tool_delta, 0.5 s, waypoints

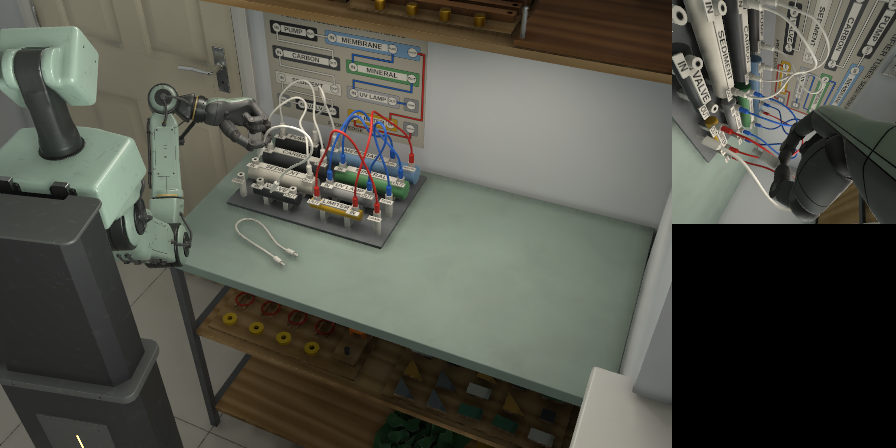R -208 991 1471, 73 39 -56, 60 4 80, 0, tips 25 46 130, 28 63 131, 8 54 76, -14 52 67. Base. Camera 1249, -3 65 76, 100 4 0

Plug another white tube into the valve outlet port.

R535511552500500500501t498512493i499489493m500501499r501500499 B500500500
